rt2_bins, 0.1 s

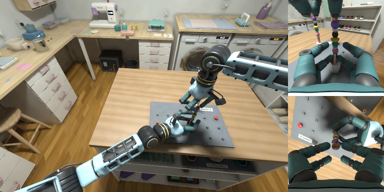R 484 -172 150, 0 0 -100, -51 86 0, 21, tips 19 -19 109, 19 19 109, -19 18 109, -19 -18 109. L 466 -180 82, 50 -86 -11, -87 -50 0, 32, tips 19 24 131, 19 -24 131, -19 -13 129, -19 9 128. Base. Camera 134 6 562, 69 6 -72, 9 -100 0

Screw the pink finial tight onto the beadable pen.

0 125 130 128 128 128 170 206 128 128 128 128 128 128 128 128 128 128 128 128 128 128 128 128 128 128 183 128 128 128 128 128 128 128 128 128 128 128 128 128 128 128
